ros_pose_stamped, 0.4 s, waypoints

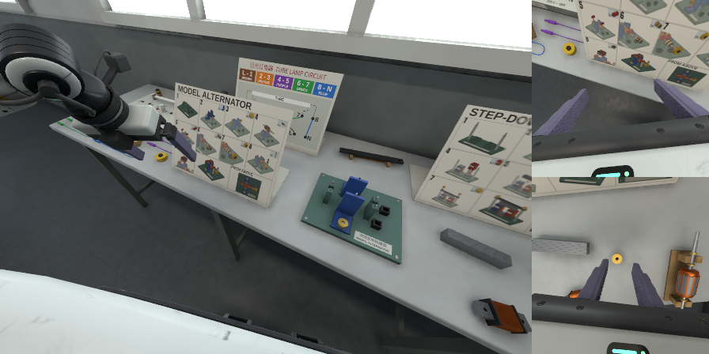R 359 -615 109, 7 -7 -99, -45 -89 3, 46. L 429 342 192, 41 7 -91, 18 -98 0, 128. Base. Head 12 48. Camera 147 16 496, 65 14 -75, 21 -98 0
right_pose: {position: {x: 0.3588, y: -0.6149, z: 0.1092}, orientation: {x: 0.972, y: -0.231, z: 0.044, w: 0.028}}
right_gripper: {position: 0.0460}
left_pose: {position: {x: 0.4294, y: 0.3420, z: 0.1922}, orientation: {x: -0.973, y: -0.086, z: -0.213, w: 0.018}}
left_gripper: {position: 0.1280}
base: {forward: 0.0000, left: 0.0000, turn_left: 0.000}
head: {pan: 0.214, tilt: 0.844}

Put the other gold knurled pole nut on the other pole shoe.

right_pose: {position: {x: 0.3572, y: -0.6160, z: 0.0465}, orientation: {x: 0.977, y: -0.215, z: 0.004, w: 0.002}}
left_pose: {position: {x: 0.4285, y: 0.3430, z: 0.1921}, orientation: {x: -0.973, y: -0.087, z: -0.211, w: 0.015}}
base: {forward: -0.0007, left: 0.0000, turn_left: -0.001}
